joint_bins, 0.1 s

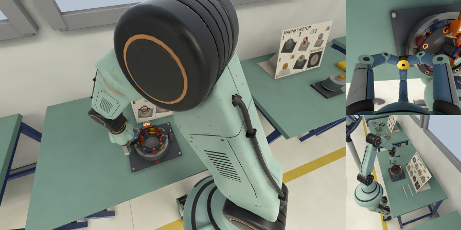R joints -41 27 114 -6 36 170, 339 290 98, 0 -1 -100, -57 -82 1, 20, tips 0 -18 132, 16 9 132, -15 9 132. Torso joints 317. Base. Camera 36 187 698, 53 -18 -83, -32 -95 0

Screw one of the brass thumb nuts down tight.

128 128 129 128 127 125 10 128 126 129 130 129 130 126 130 130 128 128 128 128
